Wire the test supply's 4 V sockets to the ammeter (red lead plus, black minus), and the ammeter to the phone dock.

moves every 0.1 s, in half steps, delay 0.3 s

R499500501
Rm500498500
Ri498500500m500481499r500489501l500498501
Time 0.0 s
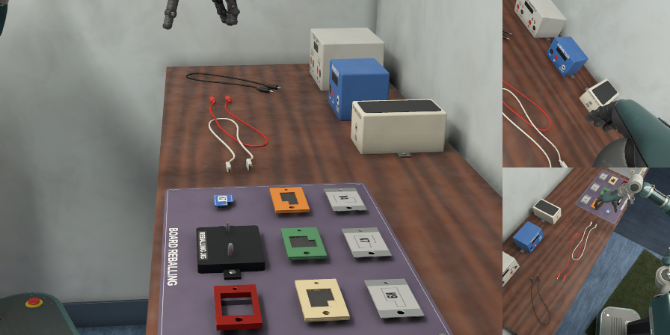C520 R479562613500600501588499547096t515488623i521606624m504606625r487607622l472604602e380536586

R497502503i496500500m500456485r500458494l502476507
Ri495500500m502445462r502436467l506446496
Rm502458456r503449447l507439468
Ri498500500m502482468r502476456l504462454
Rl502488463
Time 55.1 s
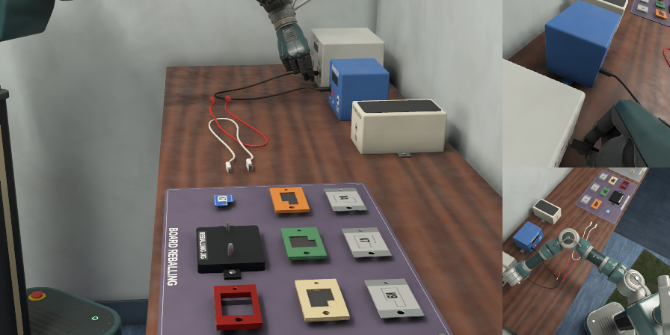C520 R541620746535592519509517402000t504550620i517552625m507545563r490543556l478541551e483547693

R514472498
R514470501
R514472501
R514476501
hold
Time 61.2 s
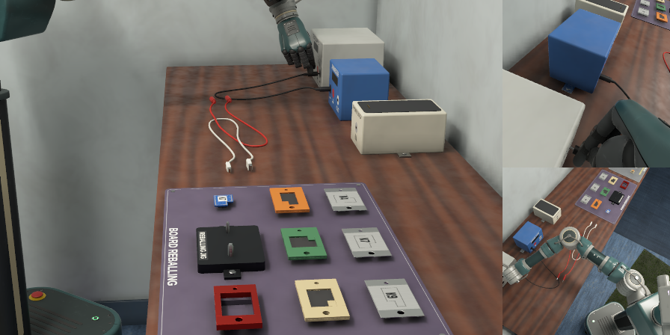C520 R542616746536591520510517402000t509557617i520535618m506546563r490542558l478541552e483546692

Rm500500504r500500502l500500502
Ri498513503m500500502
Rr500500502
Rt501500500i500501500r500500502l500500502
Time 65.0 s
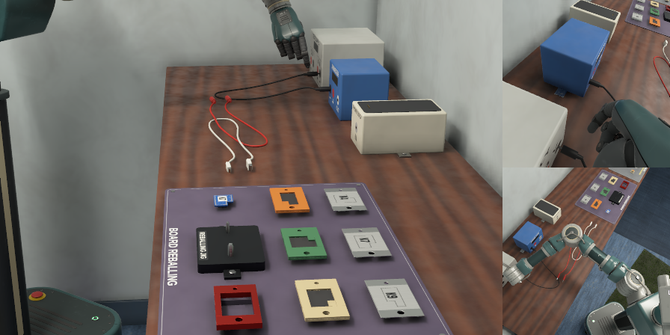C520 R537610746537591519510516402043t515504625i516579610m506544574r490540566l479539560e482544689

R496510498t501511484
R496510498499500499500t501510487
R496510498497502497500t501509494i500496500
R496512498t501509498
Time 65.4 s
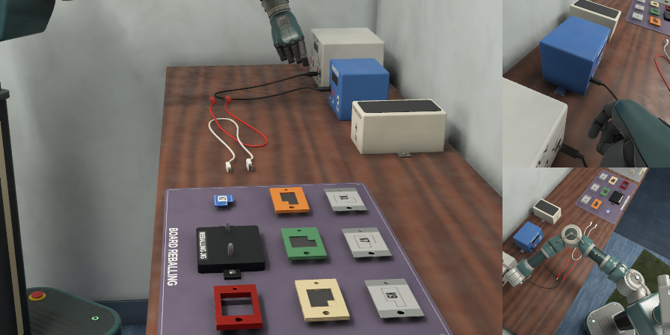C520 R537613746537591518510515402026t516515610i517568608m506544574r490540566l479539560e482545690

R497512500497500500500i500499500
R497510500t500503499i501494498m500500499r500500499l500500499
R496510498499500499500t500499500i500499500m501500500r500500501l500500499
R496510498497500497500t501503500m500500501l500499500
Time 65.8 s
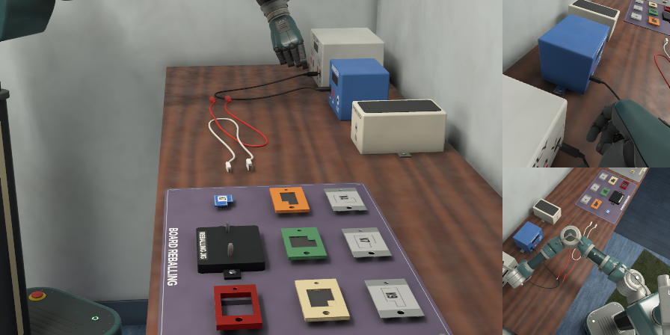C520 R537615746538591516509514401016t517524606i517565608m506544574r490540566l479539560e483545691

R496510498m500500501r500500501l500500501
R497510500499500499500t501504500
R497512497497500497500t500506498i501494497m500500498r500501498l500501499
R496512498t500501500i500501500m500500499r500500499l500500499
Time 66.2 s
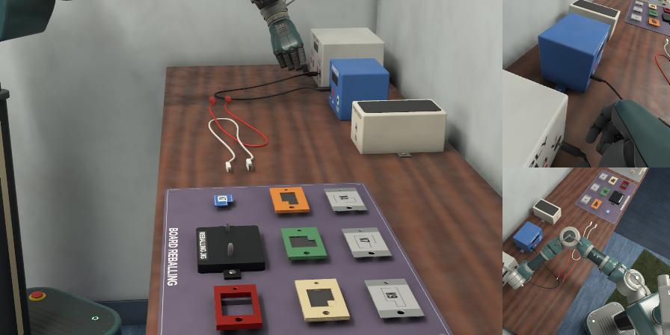C520 R537617746539591515510512401012t517527606i518564608m506544575r490540567l479539560e483546692

R497510500499500499500i500501500
R499510499499500499500m500500501r500500501
R497510497
R496510498499500499500
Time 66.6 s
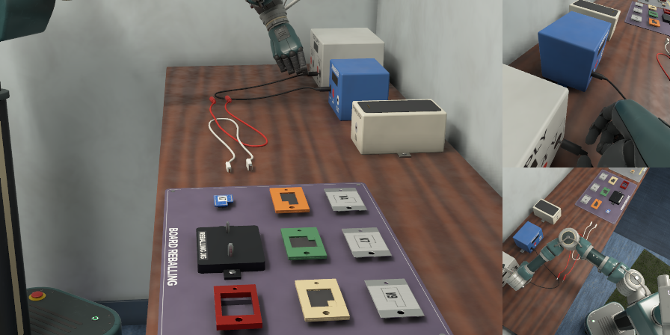C520 R537620746540590514510511401009t518530606i518563607m506544573r490540565l478539559e483547693

R497510500
R497508500499500499500
hold
hold
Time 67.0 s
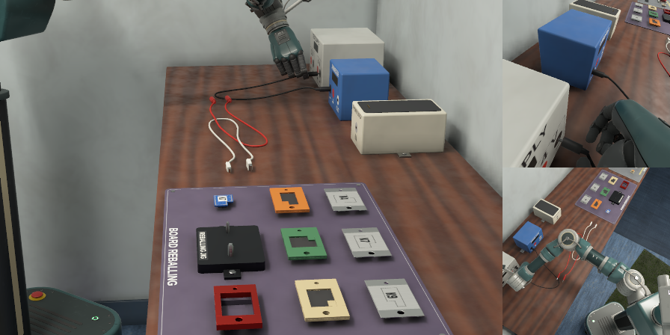C520 R538622746541590513510509401010t518529606i518564607m506543574r490540566l478539559e483548694

hold
R497500500
R497498500t500503500i500498500
Rt500505500i500496500
hold
R497500500t500503500i501496500
Rt500502500i501495500
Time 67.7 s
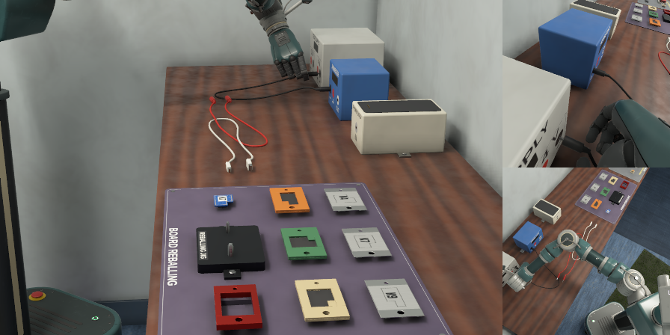C520 R538622746541590512510509401008t518530606i518563607m506543574r490540566l478539559e483548695

hold
Rt500502500i500495500
Rt500502500i500495500
Rt500502500i499500500
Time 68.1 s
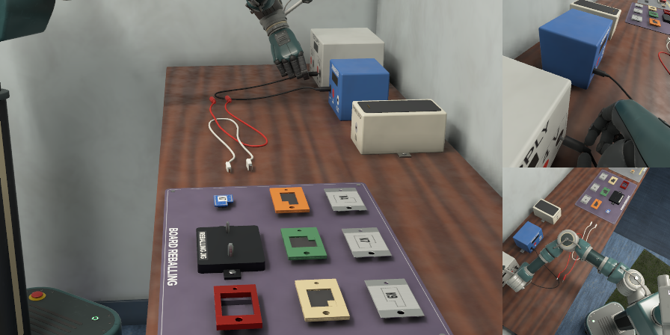C520 R538622746541590512510509401000t518535606i519557608m506543574r490540566l478539559e483548695

Rt500499500i500499500
Rt500503498i501496498m500500499r500500499
Rt501507496i502492496m500500497r500500497l501500498
Rt501509495i502490495
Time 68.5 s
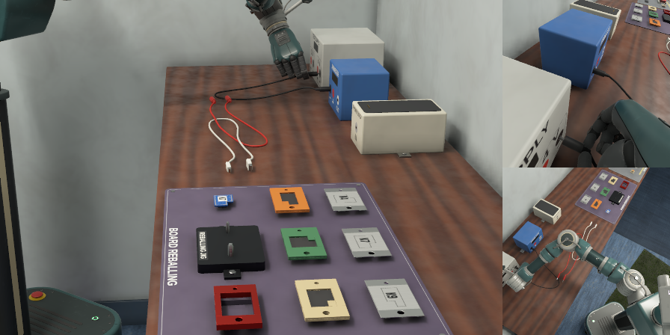C520 R538622746541590512510509401000t518536607i519556608m506543574r490540566l478539559e483548695

Rt501509495m500500497r500500497l501501497
Ri501490494m500500497r500500497
Rm500500497r500500497l501500498
Rm500500497r500500497l500500498
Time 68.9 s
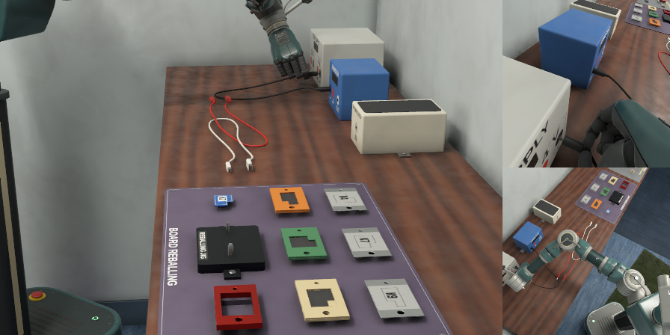C520 R538622746541590512510509401000t518537606i520555608m506544571r490540564l479539557e483548695

Rt501511494i502488493m500500497r500500497l500500498
Rt502518488i504482487m500500497l500500498
R497500497t503523485i505478483m500500497r500501498l500501498
R501500499
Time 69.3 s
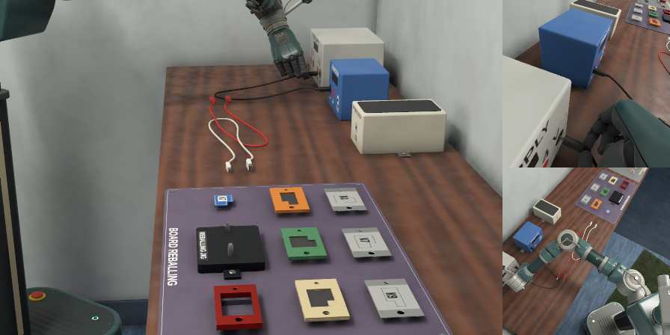C520 R538622746541590512510509401000t518537606i519554608m507544567r490540560l479540554e483548695

R504498499m500501498r499501498
R508498500t504523484i505478483r499501498l500501499
R513498502
R514498504
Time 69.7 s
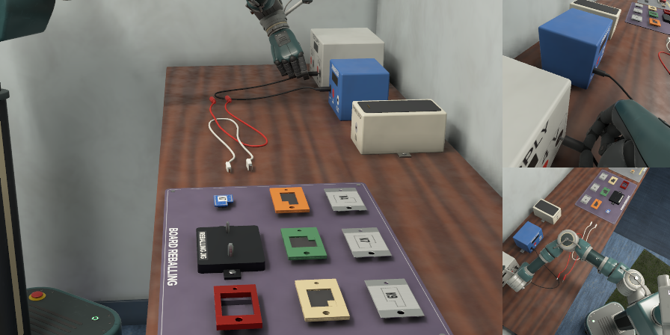C520 R538622746541590512510509401000t517538606i519553608m507544564r491541558l479541552e483548695

R517500504t505522485m500501499r500502499
R520500504
R521500505
hold
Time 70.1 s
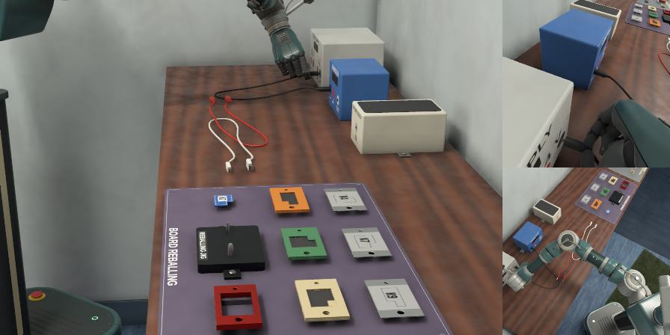C520 R539622746541590512509509401000t515539605i519553608m507545563r490542556l478542551e483548696

R514498504
hold
hold
R503500500t505519488i504480486m500499501r500500501
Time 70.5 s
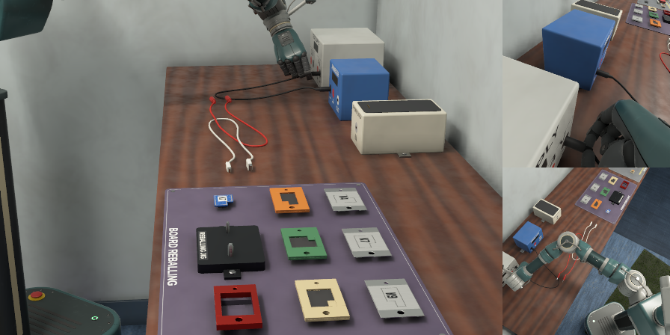C520 R540622746541590512509509401000t515539605i519553608m507546563r490543556l478542551e483549697

R494500497t504509495i502491493m500501503r500499502l500500501
R493500498t502496501i499505499m500497507r500499505l501498505
Rt501491501i498511500m500500508r500498505l501498507
Rt501490502i498511501r500499504
R494496497i498509501m500500502l500499504
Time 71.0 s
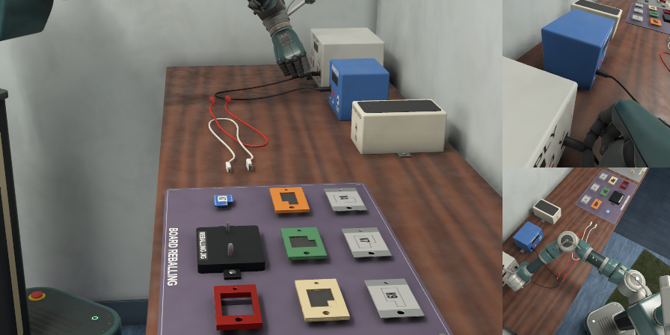C520 R540623746542590512510509401000t516538605i520554607m507546564r490543557l478542552e483548696

R492486497t500498501i499502501m500500502r500500502l500500502
R489474497i500499500m500499503r500500502l500500501
R483464496t500501500r500500502
R478460496r500500502e499484493
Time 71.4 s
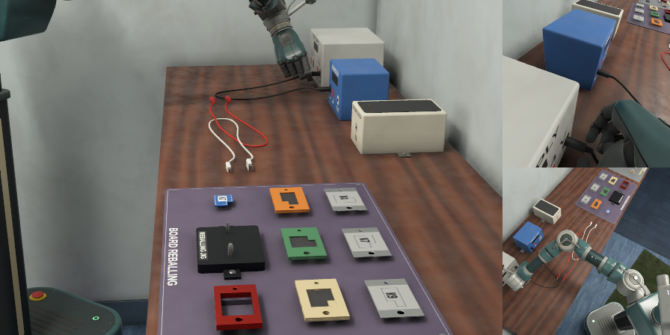C520 R540622746541590512510509401012t518529607i517566608m507544571r490541562l479539559e483548695

R473462497e499480496
R473466497r500499501e499486496
R483480499r500499501e500498500
hold
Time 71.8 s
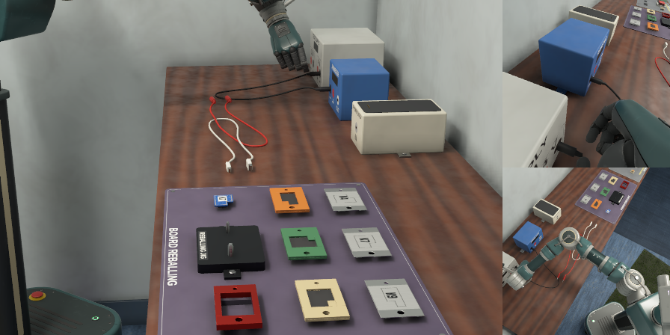C520 R536613745541590512510509401010t518530607i518564608m507544574r490541565l479539559e482544691

hold
hold
R484488488501488501500
R471476477504472504500
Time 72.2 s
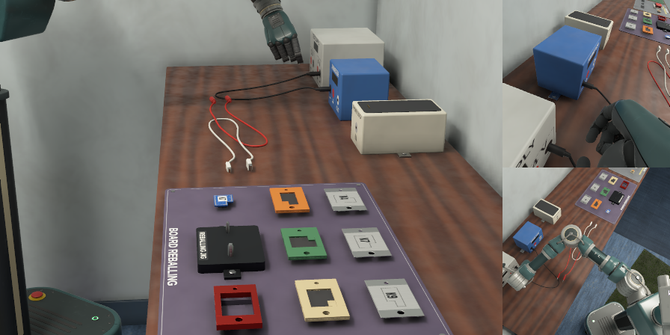C520 R534611745541590512510509401009t518530607i518564608m507544574r490540566l479539559e482544690

R461472465511460509500
R457478464515452516500
R455484462516448521500
R455488465516446523500
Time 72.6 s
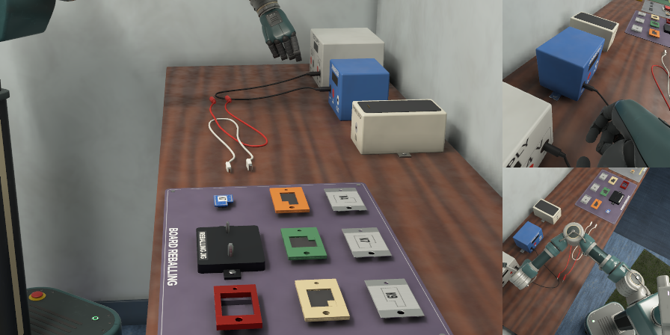C520 R529607741535591522527513404009t518530607i518564608m507544574r490540566l479539559e480544677

R455492465513444523500
R454496464509442522500
R452502462506440516500
R451504461502440509500e451544437
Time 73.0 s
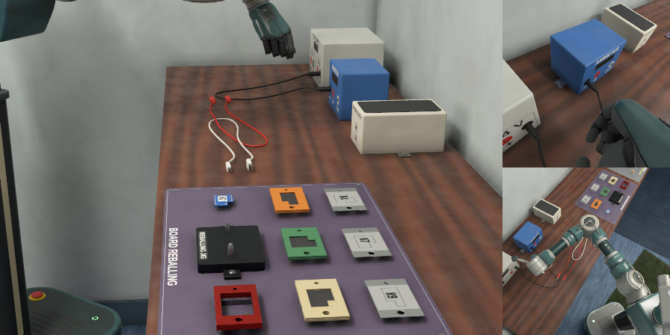C520 R520604735511591539554528421009t518530607i518564608m507544574r490540566l479539559e472552655

R451508461500440497500
R451512461501440486500
R451516461504444475500
R452520462507446469500e409548434
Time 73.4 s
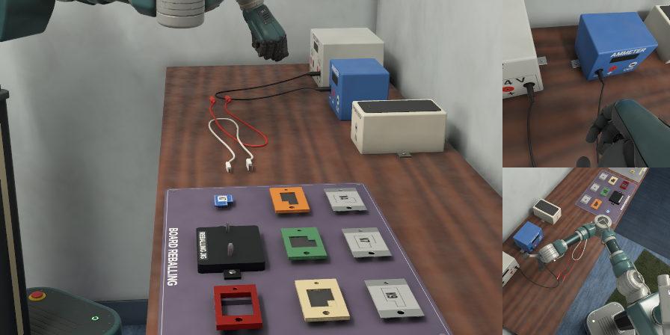C520 R508605726483590540583535456009t518530607i518564608m507544574r490540566l479539559e461562640

R454526464512450465500e393552438
R455534465516452467500e383546444
R456544467516454472500e389528455
R462552470514458479500e414498464
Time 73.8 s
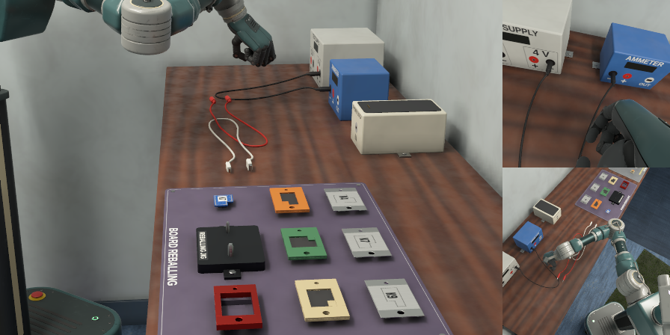C520 R499609718487591539598516494009t518530607i518564608m507544574r490540566l479539559e441572626

R474550477509472489500e456470475
R484540485503488494500e487464485
R490524495e504476496
hold
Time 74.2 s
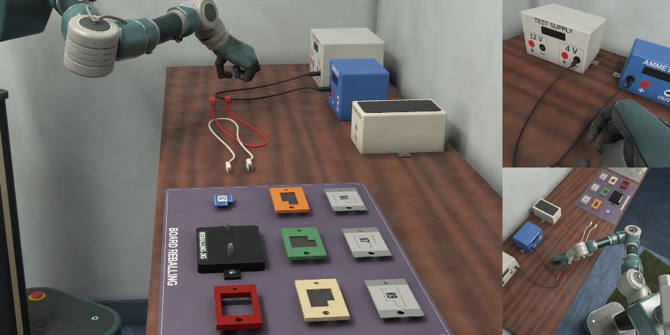C520 R492619712489589544597501523009t518530607i518564608m507544574r490540566l479539559e421573618

hold
R497500500
hold
hold
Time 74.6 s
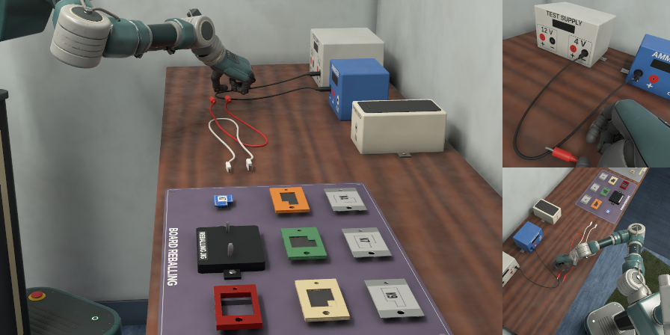C520 R491622712489589544597500525009t518530607i518564608m507544574r490540566l479539559e421570617

hold
hold
R497502503
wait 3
R494508508
R491518517
R489526523500498500500e526502508
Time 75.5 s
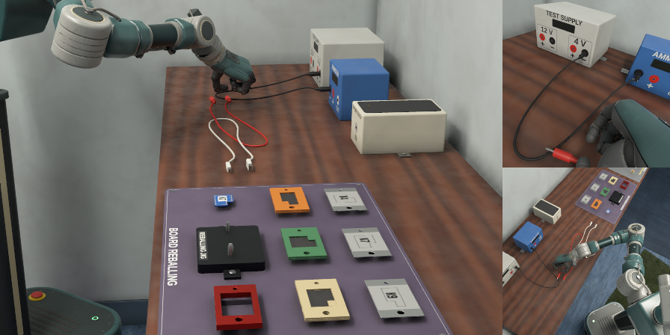C520 R491622712489589544597500524009t518530607i518564608m507544574r490540566l479539559e421570617

R489530523e534488507
R491530517e528492507
R492528510e517504507
R494522505e510508505
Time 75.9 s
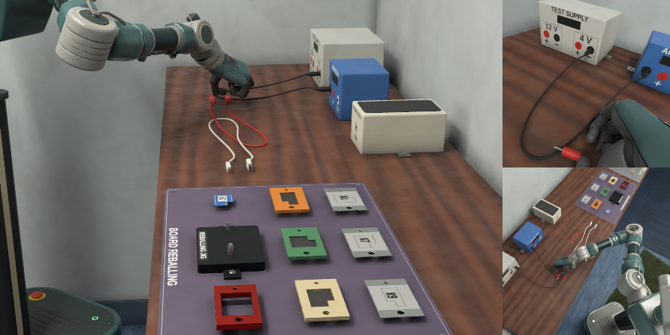C520 R489628717489589544597500525009t518530607i518564608m507544574r490540566l479539559e425571619

R494520500500500500500t500503500i501497500e507506505
R494520500t499505500i500495500
Ri501495500
R496520501i501495500
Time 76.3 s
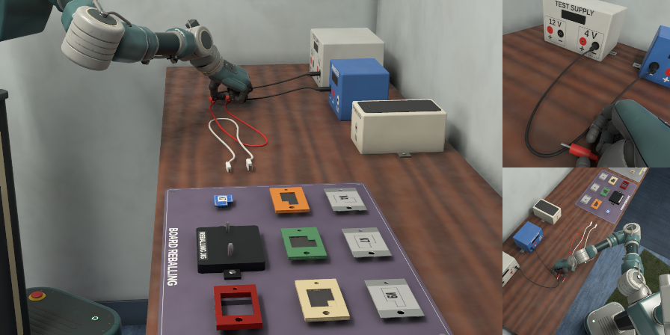C520 R489629717488589544597500526009t519530606i518564608m507544574r490540566l479539559e427572619

R496520501i501495500
Rt498502501i500495500
Rt500499500i499500500
Rt500501499i500498499m500500498r500500498l500500498
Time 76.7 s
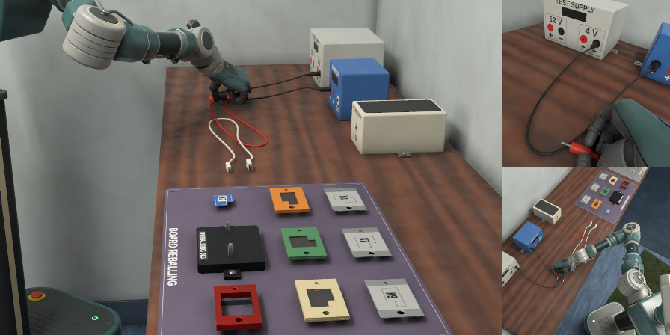C520 R489631718487589544597501526002t518534606i519557607m507544574r490540566l479539559e427572620

R496508498500500500500t501503498i501497498m500500497r500500497l501500497
R496506498m500500497
Rt500504499i500496499m500500497r500500497l501501497
Rt500504499m500500497r500500497
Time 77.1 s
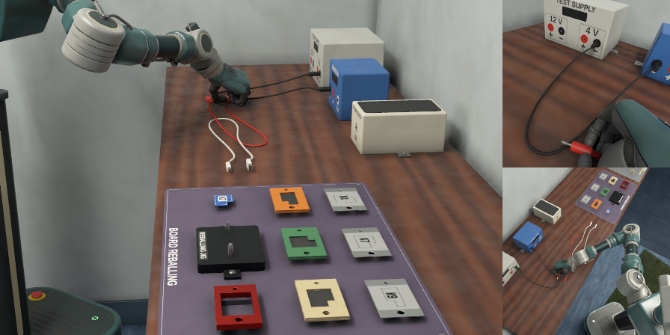C520 R489631718488589544597500526001t518534605i519557607m507544572r490540564l479539557e426573620

hold
R496502498i501496499m500500497r500500497l500500498
R499482496
R503458494500506503500m500500497r500501497l500500498
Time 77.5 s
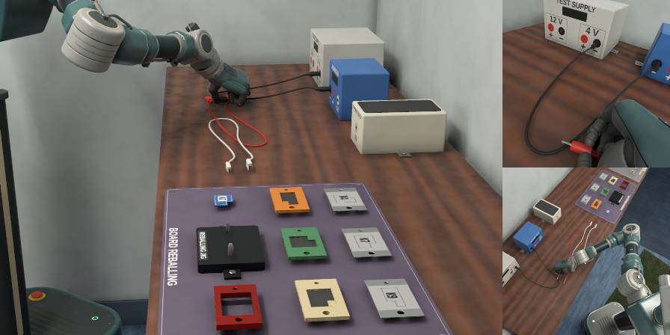C520 R489631718489589544597500526000t518535605i519557607m507544569r490540561l479540555e426573620

R512440486494520511500i500495498m500500497l500501498e515482502
R519438480488536522500t500503499i500497499
R527448476486546529500m500501499r499502500l500501500
R533462473484548533500m500500501r499501501l500500501
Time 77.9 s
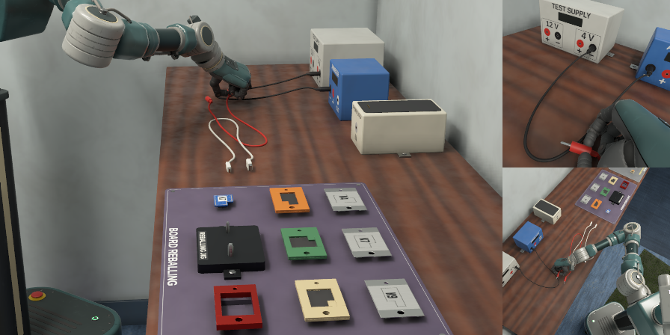C520 R491624716488589543598504519000t518535606i519556608m507544566r490541558l479540553e427570619

R537472469485550535500i501496498e562484527
R538478471490552533500t501504498i501495498m499500500r500501500e558488528
R538482471494554529500t501505498i501495497m500501499r500501498l500500499e551486527
R540488472497556521500i501495497m500501498e543492526
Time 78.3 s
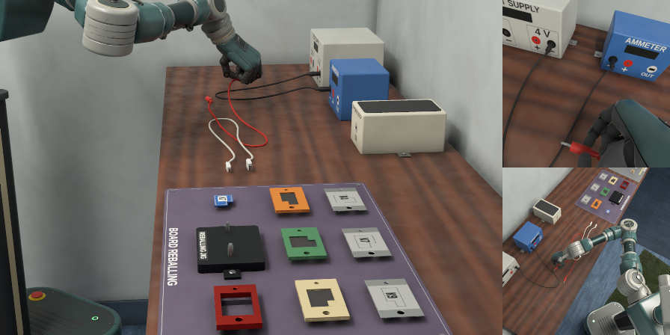C520 R499614709480590539593530479001t518535606i519556608m507544565r490542558l478541553e437566623

R542494472499558511500l500501498
R542498475501560501500t500504498i500496498
R542504478503560494500i500497499l501500500
R541508482503560489500t500503499m500500501r500500501l501499501e525498518
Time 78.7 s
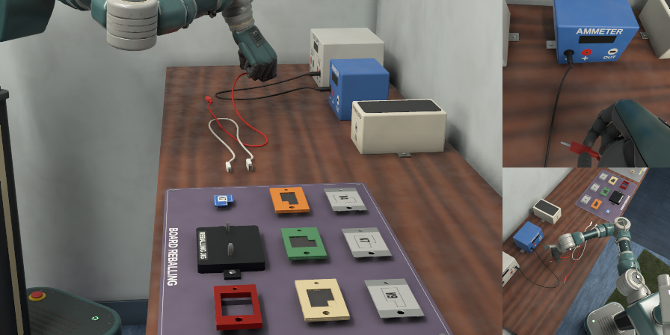C520 R509612703486588546572541443001t518535606i519556608m507545564r490543557l478542551e445564627

R543514485501560486500t500502499i500498499m500499502r500499502l501499502e529498520
R546516488501560483500m500499503r500499502e537494529
R551524491501560483500r500499502l500499502e544486533
R553528496502558485500m500500502e551486545
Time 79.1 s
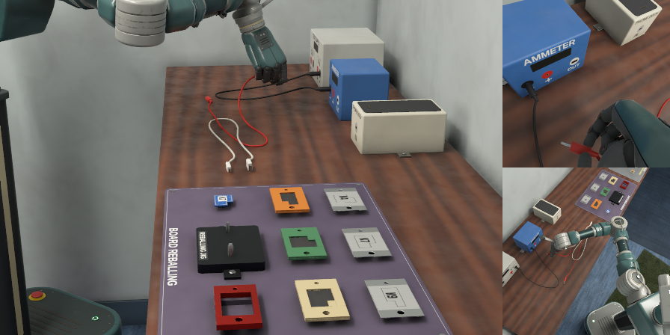C520 R520614700514587548543538418001t518534606i518557608m507544565r490542558l479541552e449563630

R554532500503548489500
R554530503503536492500i501497498r500500501
R542526502503520497500t501503499i501496498
R528516501t501504499m500500499r500501499l501501499
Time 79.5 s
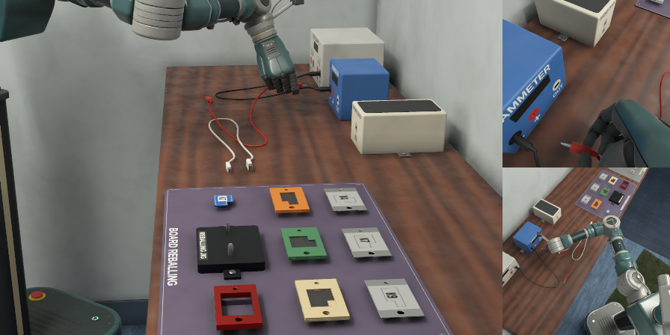C520 R533619699539583539513537408001t518535606i518557608m507544567r490541559l478540554e458561637

R513508499t501503499
R501502499t500502499i500497498
Rm500500501l500500501
Rr500499501
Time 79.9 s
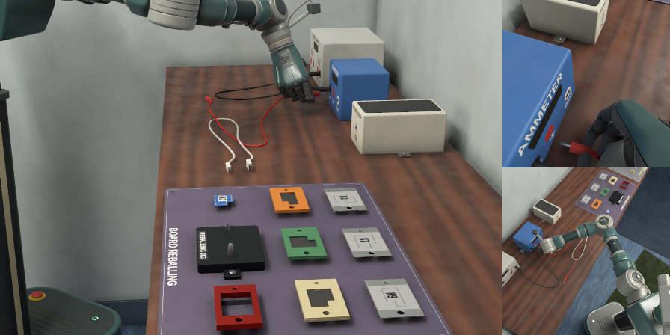C520 R539623700542583538508538408001t518535606i519556608m507544566r490542559l479541553e463558642

hold
hold
R503498497500502500500
R507496496500504500500
R510496496499506501500
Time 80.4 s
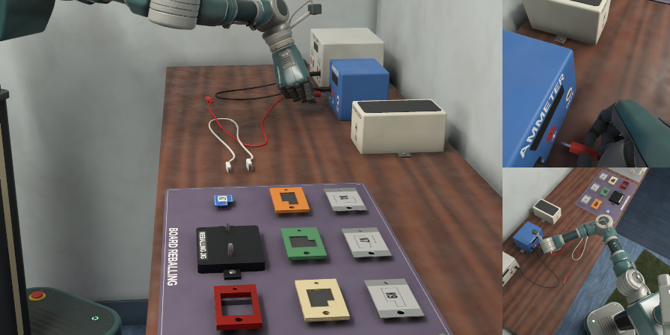C520 R539622699542583538508538408001t518534606i518556608m507544567r490541560l478541554e463558642

R510498496
R510498499500504500500
R508500500
R506500500
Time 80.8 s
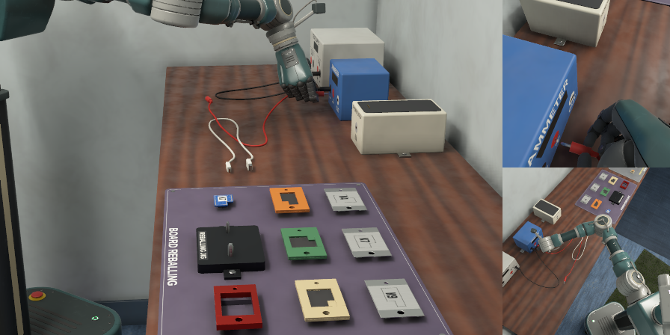C520 R542622699542583536505537407001t518534606i518556608m507544567r490541560l478541554e464557644

R504500499
hold
hold
hold
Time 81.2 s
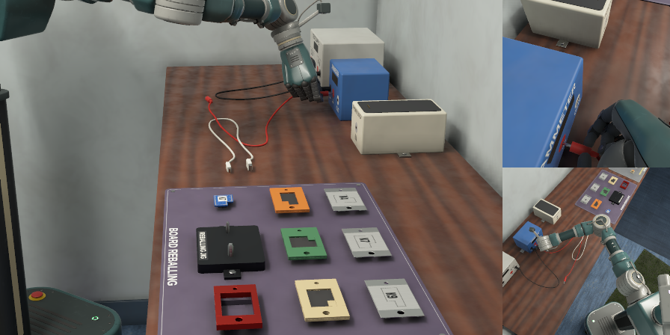C520 R544622699543583535504537407001t517534606i519556608m507544567r490541560l478541554e465557645

R499500501t501505498i501495498m500500501r500500501
Rt502510495i502491495m499500500r500501500
R503500503t503515492i503486491m500500499r500501499l501500499
R507500502t503519489i504483488m500500497r500501497l500500498
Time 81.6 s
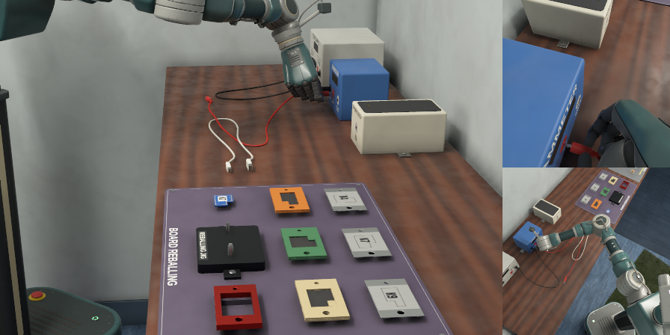C520 R544622699543583535504537407000t517535606i519556608m507544568r490541560l478541554e466557646

R513500502t503521487i504480486
R513500502t504523485i505478484m500500497r500501497l500501498
R514498501t505525483i506477482m500501498
R517498501i506476481
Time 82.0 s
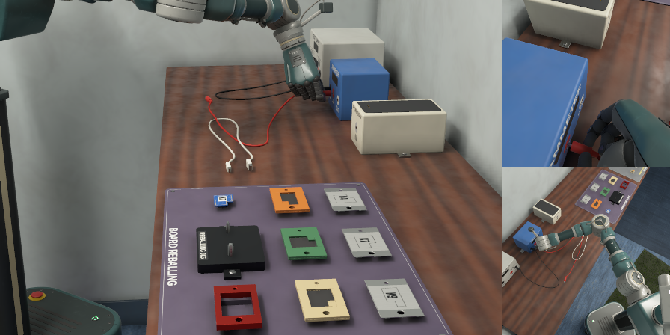C520 R546622699543583535504537407000t517536606i519556608m507544565r490542558l478541552e467556647

R517498501l500500499
R518498502
R518500502
hold
